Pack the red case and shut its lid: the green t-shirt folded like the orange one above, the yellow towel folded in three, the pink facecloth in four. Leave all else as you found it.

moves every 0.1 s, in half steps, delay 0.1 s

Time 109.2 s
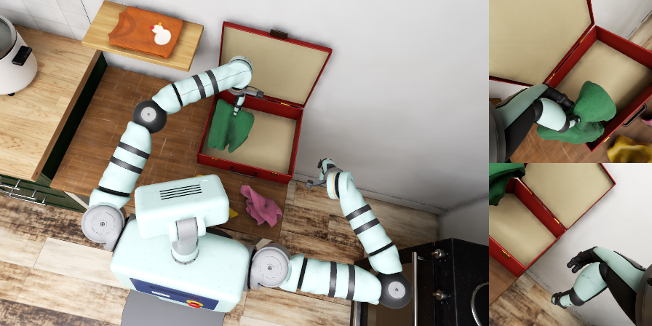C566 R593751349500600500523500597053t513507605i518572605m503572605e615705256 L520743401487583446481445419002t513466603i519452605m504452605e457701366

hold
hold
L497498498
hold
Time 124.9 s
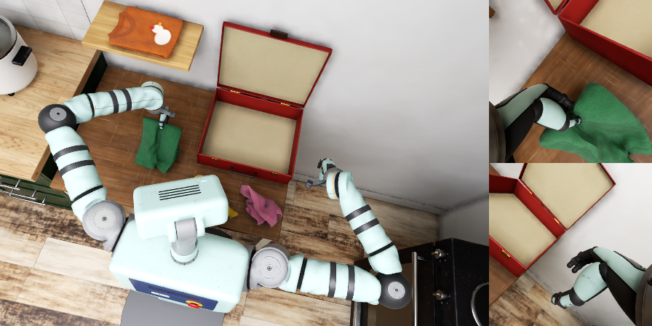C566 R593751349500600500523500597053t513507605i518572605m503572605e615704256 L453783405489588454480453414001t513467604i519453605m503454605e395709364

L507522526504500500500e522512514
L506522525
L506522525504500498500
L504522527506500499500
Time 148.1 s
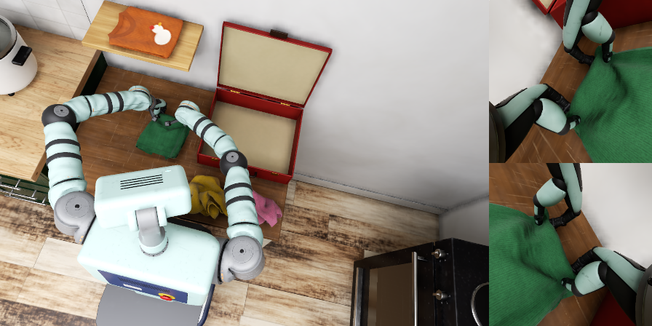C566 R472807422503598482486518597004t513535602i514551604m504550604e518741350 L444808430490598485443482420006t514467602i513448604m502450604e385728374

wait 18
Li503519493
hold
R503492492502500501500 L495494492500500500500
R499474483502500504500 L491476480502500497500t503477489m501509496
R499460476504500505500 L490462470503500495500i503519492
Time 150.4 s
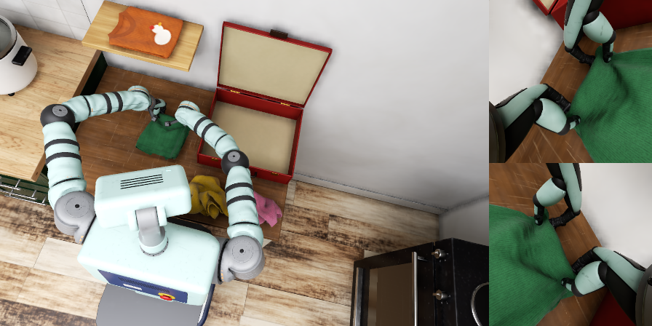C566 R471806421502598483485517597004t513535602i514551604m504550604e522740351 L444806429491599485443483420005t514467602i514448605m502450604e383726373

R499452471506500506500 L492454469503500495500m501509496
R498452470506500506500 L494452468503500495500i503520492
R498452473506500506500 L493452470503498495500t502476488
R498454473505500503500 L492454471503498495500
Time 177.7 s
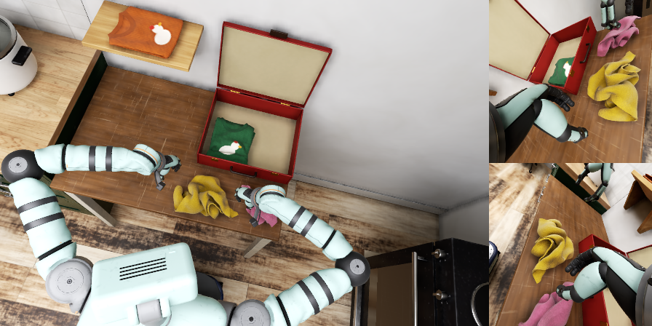C566 R531777329510599489428514568027t513521604i517559605m504563605e598720269 L465766350486598485433480429044t513489605i517432605m503432606e383705326

R493532493503476502500i500502501m500499501
R492532495503478502500t500500501i500499500m500498500
R492534495503478502500t500501500
R493536493502478504500t500502500i500498500m500497500
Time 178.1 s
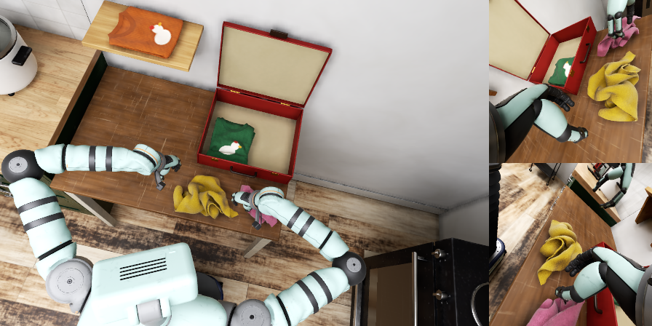C566 R529786328509599494416511552030t513518605i517560606m504561606e598727270 L465766350486598485433480429044t513489605i517432605m503432606e383705326

R493538493502478504500m500498500
R493540493502478504500t500502500i500498500m500498500
R492544495502478504500t500505499i500496499m500498499
R493550496502480504500t500502500i500498500m500499500
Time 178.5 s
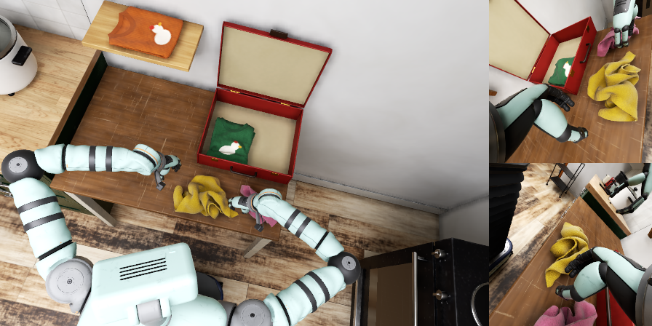C566 R528795327507600497408508537025t513520605i517558606m504558605e597735271 L465766350486598485433480429044t513489605i517432605m503432606e383705326

R496554495502486504500
R499550497
R501530498
R499508497
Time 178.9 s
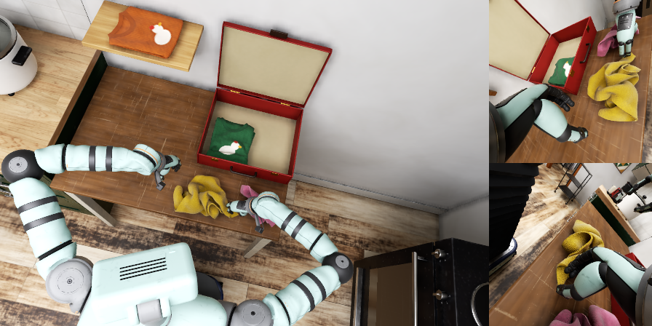C566 R528805327505600498405506531024t513521605i517557606m504558606e596741271 L465766350486598485433480429044t513489605i517432605m503432606e383705326

hold
hold
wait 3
R501496498
hold
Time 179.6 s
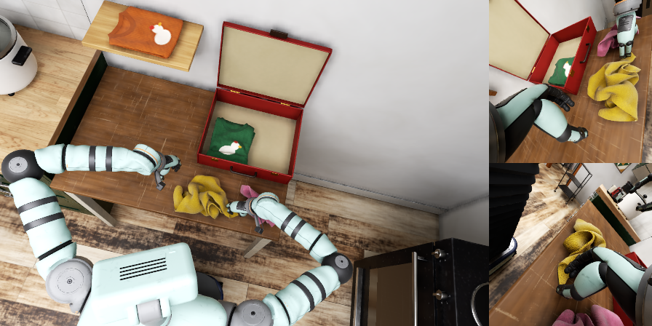C566 R528806327505600498405506532024t513521605i517557606m504558606e596742271 L465766350486598485433480429044t513489605i517432605m503432606e383705326

hold
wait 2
R499500497
hold
R498500499
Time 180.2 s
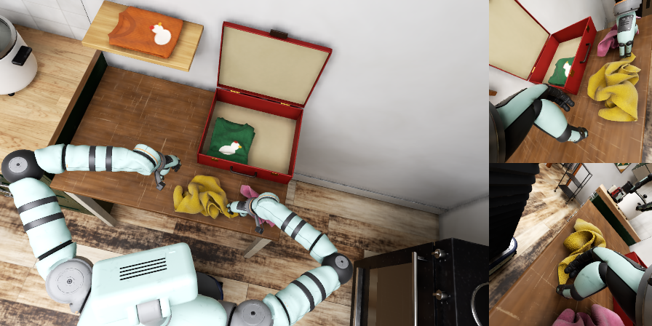C566 R528806326505600498405506532024t513521605i517557606m504558606e596742271 L465766350486598485433480429044t513489605i517432605m503432606e383705326

R498500499
hold
R499500497
hold
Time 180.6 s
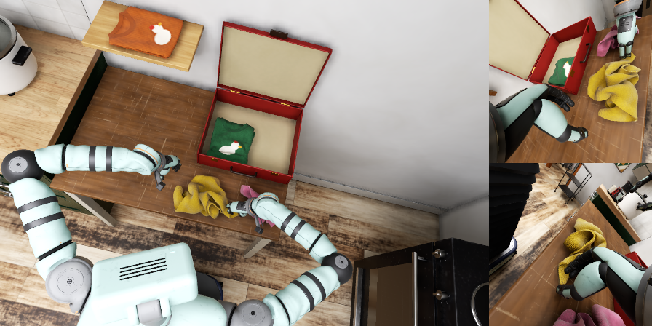C566 R528807327505600498405506532023t513521605i517557606m504558606e596742271 L465766350486598485433480429044t513489605i517432605m503432606e383705326

R501500498i501501499
hold
R499500497
hold
R498500499
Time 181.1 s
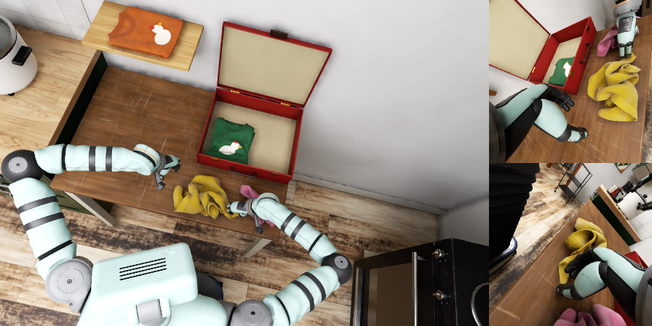C566 R528807327505600498405506532024t513521605i518557605m504558605e596742271 L465766350486598485433480429044t513489605i517432605m503432606e383705326

hold
R499500497m499500500
Ri500501501
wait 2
R501502498501500503500
R501504498502500508500m500501500
R502502497504500512500
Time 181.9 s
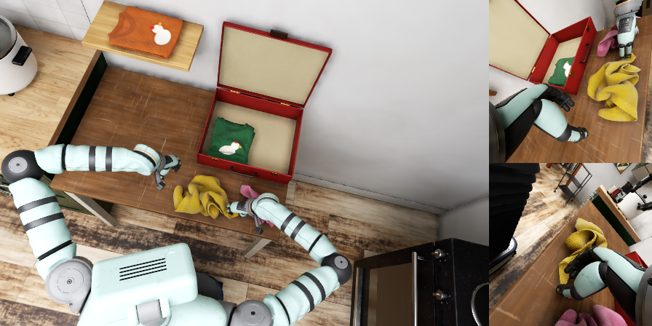C566 R528807327503600499405504532023t513521605i518557605m503557605e596743270 L465766350486598485433480429044t513489605i517432605m503432606e383705326

R502502497505500515500
R501504498505500515500
R502504497505500515500i500502501
R501502498504500512500
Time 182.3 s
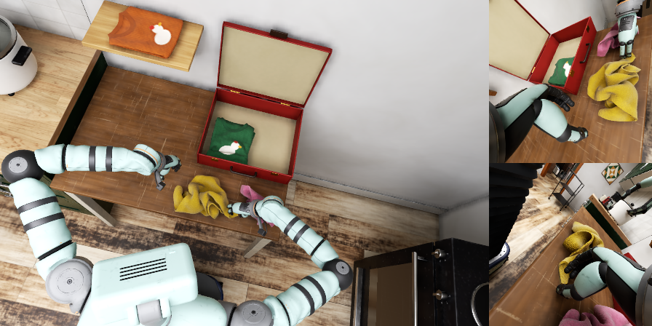C566 R528808327492600502405492531023t513521605i518557605m503557605e598747265 L465766350486598485433480429044t513489605i517432605m503432606e383705326

hold
R498502499t500499500m501501500
hold
R498500499t500502499i500497499m501500500
Rt500508498i500493498m500498499
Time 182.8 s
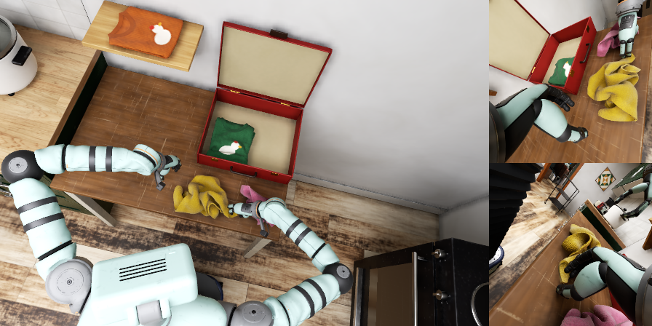C566 R528808327489599503406488531024t513521605i518558606m504558605e598747264 L465766350486598485433480429044t513489605i517432605m503432606e383705326

Rt501515496i499489497m500495499
R498500499t502523492i499484495m500492498
Rt503525489i499482493m500492497
Rt502518491m500493497
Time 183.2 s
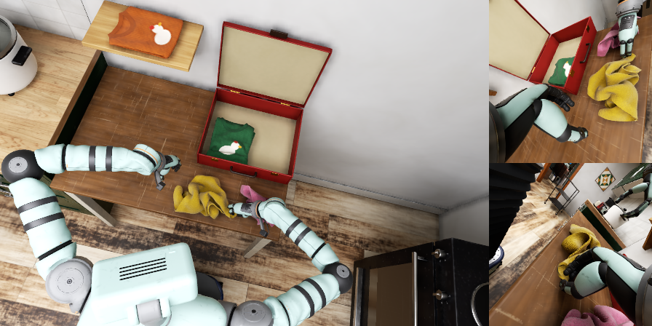C566 R528808327488599503406488531003t514535601i517549604m504552603e598748265 L465766350486598485433480429044t513489605i517432605m503432606e383705326

R499500497t502515494i500487495m500496499
Rt501510496i500490497m500499501
Rt500507498i500492498m500501502
Rt500503500i499493499
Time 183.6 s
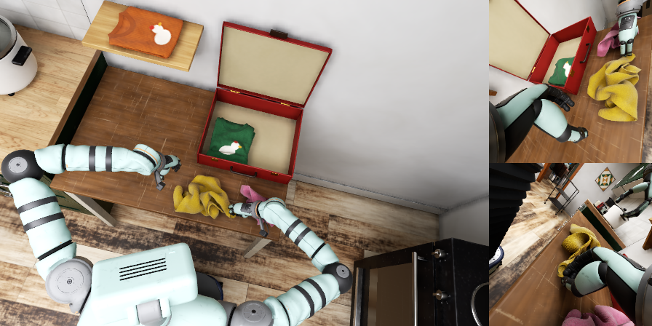C566 R528808327488599503406488531000t514536601i518549604m504548603e598748264 L465766350486598485433480429044t513489605i517432605m503432606e383705326

R497500498t500502500i499494499
Rt500500501i499496499m500502501
Rt501506498i499494498m500500501
hold
R498500499t502514494i499489496m500497500
R497500501t503523489i499483493m500494498
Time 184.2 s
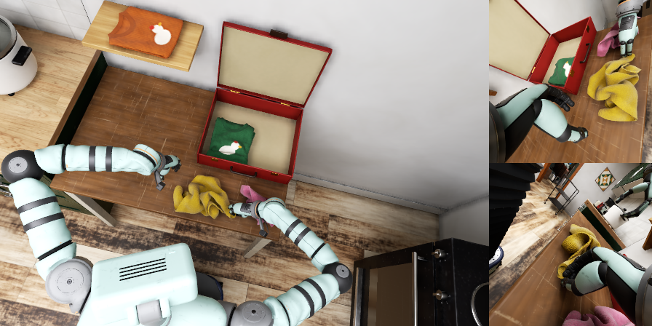C566 R527808327488599503406488531001t513534603i517547604m504548603e598748265 L465766350486598485433480429044t513489605i517432605m503432606e383705326

Rt504524488i499483492
R497500498i499482492m500495498
R497500498m500495498
Rt504515491
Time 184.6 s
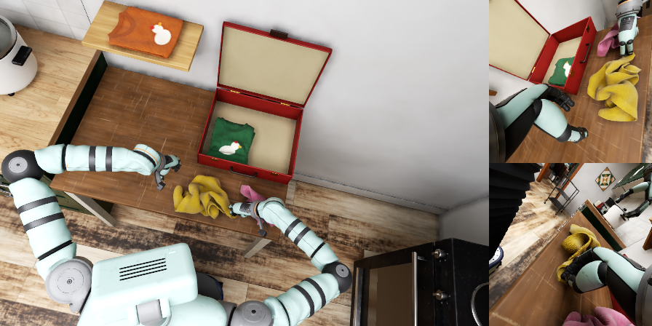C566 R527808327488599503406488531000t512544600i518541603m504545603e598748265 L465766350486598485433480429044t513489605i517432605m503432606e383705326

hold
Rt505516491i499488494
R498502499m501494498
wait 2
Ri499488493
Rt505517490
hold
Rm500494497
R499496497
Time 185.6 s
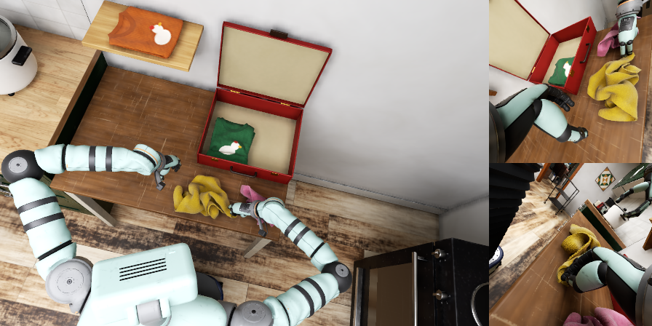C566 R527808327488599504406488531000t511543600i518539602m504545603e597748265 L465766350486598485433480429044t513489605i517432605m503432606e383705326

R498490499
R498486499499500497500i498488494
R497480498499500494500
R497474498499500494500
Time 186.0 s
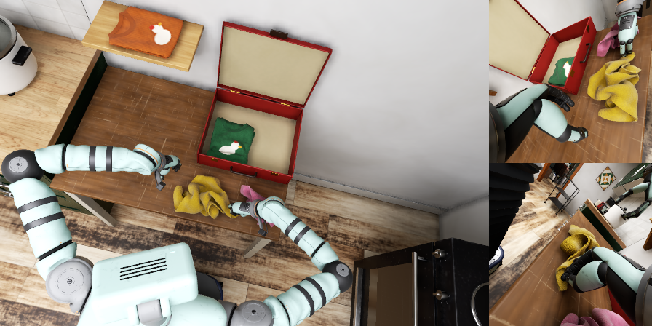C566 R526806327490599503406490531000t511544600i518539603m504545603e598746266 L465766350486598485433479429044t513489605i517432605m503432606e383705326

R495474497499500494500i498488493m500493497
R497478498t505517490
R498486499
R498494499
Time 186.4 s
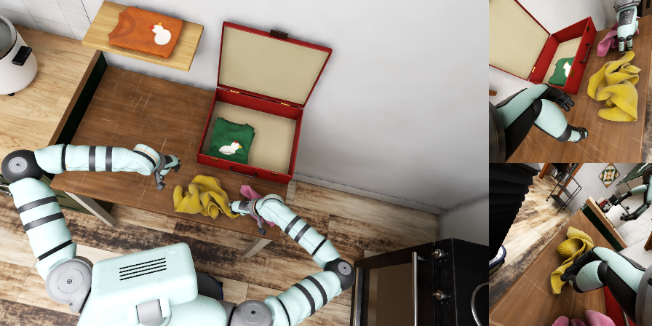C566 R526802327493600502405493532000t511544600i518538602m502544603e598743267 L465766350486598485433480429044t513489605i517432605m503432606e383705326

hold
Rt505516491
R498496499t503509495i499494497m501496499
R497496498499500497500t502496501i501503501m501501501
R494496498t501484503i502512503m500506502
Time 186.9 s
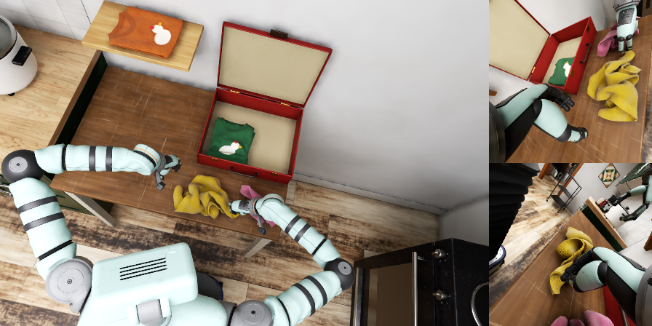C566 R526802327494600502405493532000t511543600i518539603m503545604e598743267 L465766350486598485433480429044t513489605i517432605m503432606e383705326

R494496498499500497500t500486503i502510504m500504502
R497496498499500497500t500483503i502513503m500509502
R497496498t500491502i500506502m501504501
R496496500499500497500t500491501i499507500m501507500
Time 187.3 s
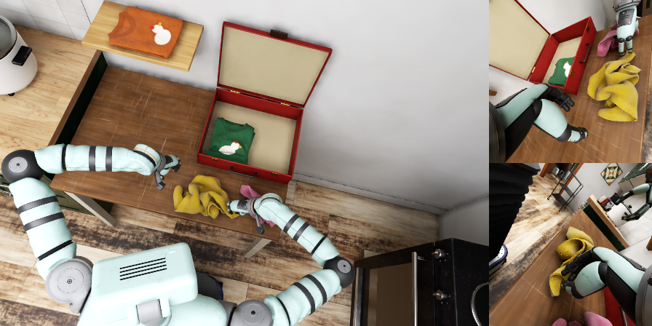C566 R525802327495600502405495532010t511529603i520551607m503551606e597742268 L465766350486598485433480429044t513489605i517432605m503432606e383705326

R496496500t501497501i498502500m500502500
R496496500499500497500t501494501i499506499m500506500
R496496500t501499500i499501499m500501500
R497496498499500497500t501494501i499506499m500506500
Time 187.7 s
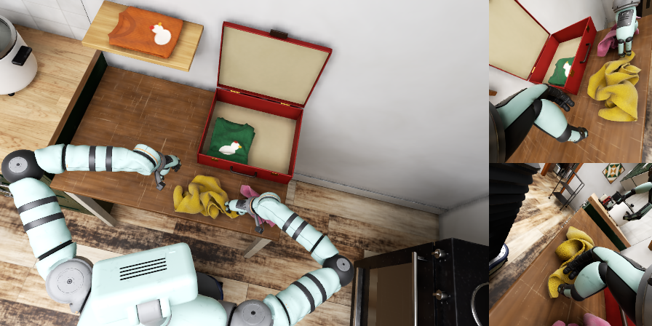C566 R524801327497600501405497532021t512523604i519556606m503556606e597742269 L465766350486598485433480429044t513489605i517432605m503432606e383705326

R495496497t501499500i499501499m500501499
R494496498499500497500t501494500i499506499m500506499
R496496500t500499500i500501500m500501500
R496496500499500497500t500493500i500507500m500507500
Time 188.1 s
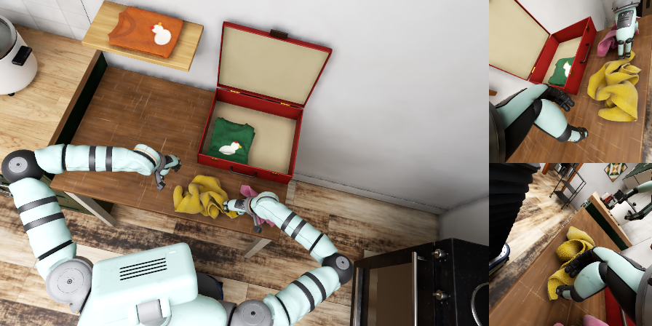C566 R524801327499600500405499532028t513519604i518560605m503560605e596741271 L465766350486598485433480429044t513489605i517432605m503432606e383705326

Rt500494500i500506500m500506500
R497496498t500494500
hold
hold
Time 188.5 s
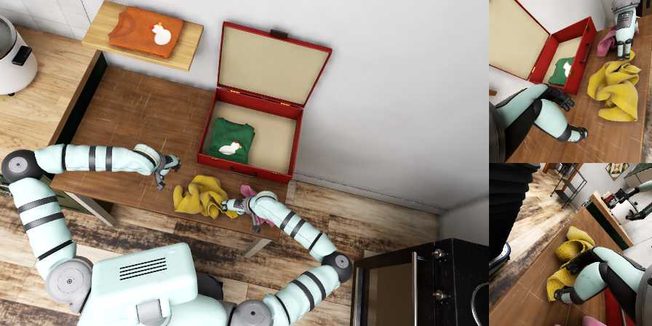C566 R523801327500600500405500532042t512512604i518566605m503566605e596741271 L465766350486598485433480429044t513489605i517432605m503432606e383705326

hold
R499508497
R499518497
R500520500
R500518500
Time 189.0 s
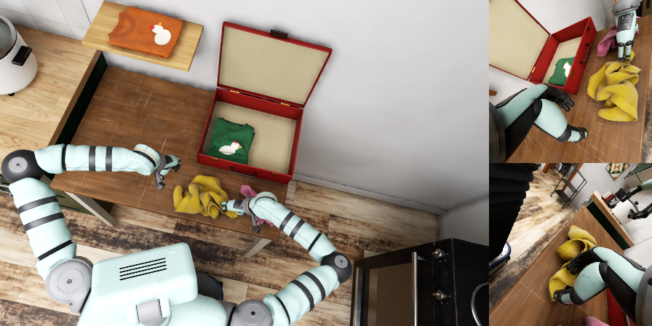C566 R523804327500600500405500532042t512512604i518566605m503567605e595743271 L465766350486598485433480429044t513489605i517432605m503432606e383705326

R499510497
hold
hold
hold
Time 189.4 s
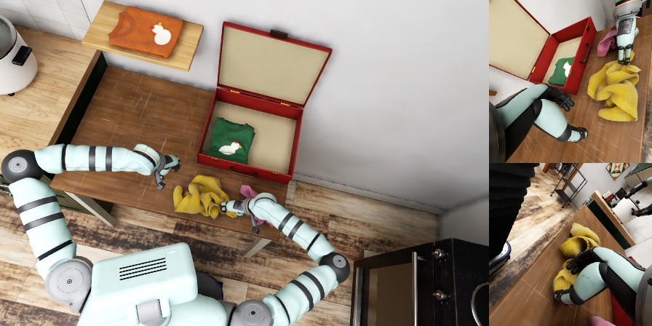C566 R523806327500600500405500532042t512512604i518567605m503567605e595744271 L465766350486598485433480429044t513489605i517432605m503432606e383705326

Rm500500501
R499500497
Ri500500501
R499500497m501500500
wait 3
R499502497
Ri500500499
hold
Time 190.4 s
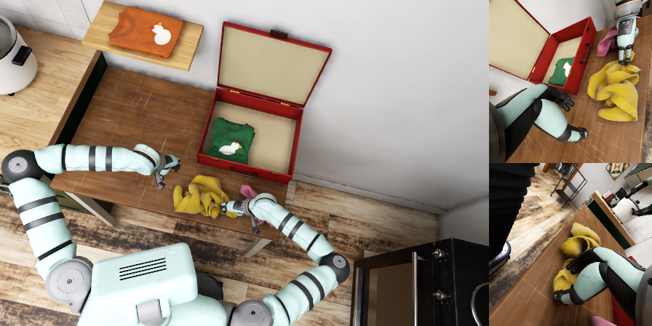C566 R523806327499600500405499532043t512512604i518567605m504567605e595744271 L465766350486598485433480429044t513489605i517432605m503432606e383705326

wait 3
Rm499500500
hold
Ri501499500
Rm500500501
R500500500
hold
Rt500503500i500499500m500499500
Rt501513498i499492499m500496499
Rt502522495i499486498m500493498
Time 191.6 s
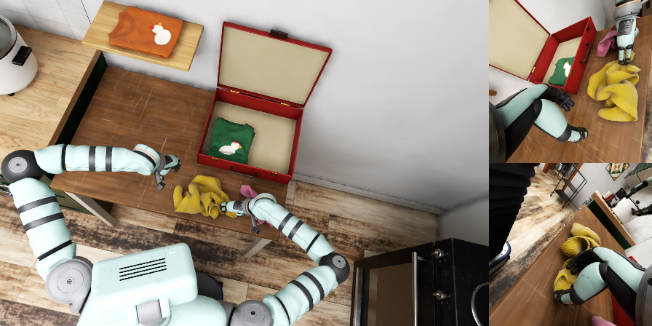C566 R523806327499600500405499532038t513515604i518566605m503566605e595745271 L465766350486598485433480429044t513489605i517432605m503432606e383705326

Rt502522495i499485498m500492499
Rt501516496i499488498m500492499
Rt500505499i500494499m500495500
R499500497t499499501i500499500
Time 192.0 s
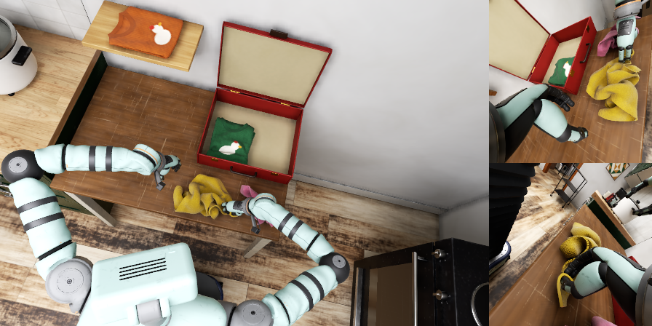C566 R523807327500600500405500532006t514535600i517551603m503557603e595745271 L465766350486598485433480429044t513489605i517432605m503432606e383705326

Rt499492503i500503501m500501501
Rt499487504i500507502m500503502
Rt499485503i500509502m500504501
Rt499489502i501509502m500504502
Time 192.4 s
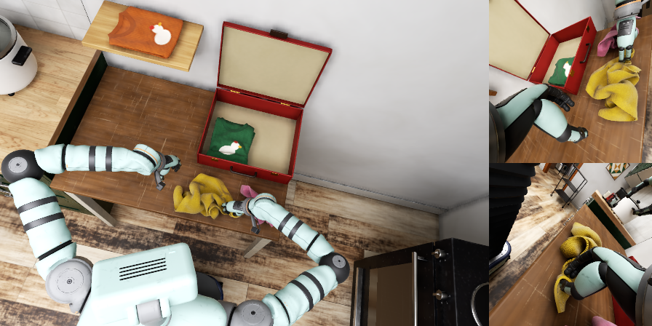C566 R523807327500600500405500532019t513525604i517555604m503557604e595745271 L465766350486598485433480429044t513489605i517432605m503432606e383705326

Ri501508502m500504502
Ri501507501m500504501
Ri500506501m500504501
Rt500501500i500501500m500500501
Rt500504500i500498500
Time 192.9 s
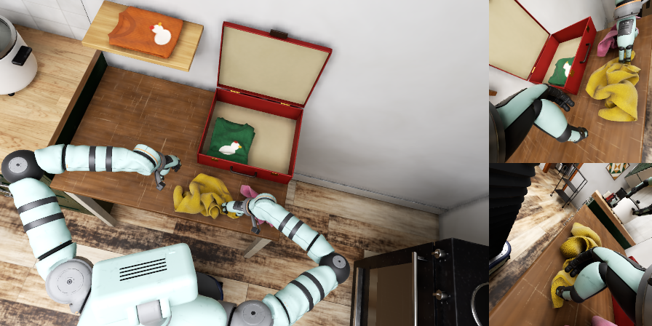C566 R523807327500600500405500532029t512519604i518560605m503561605e595745271 L465766350486598485433480429044t513489605i517432605m503432606e383705326

Rt501512498i500492499m500496500
Rt502519495i499487497m500494498
Rt503526490i499482494m500491497
Rt502518493i499487496
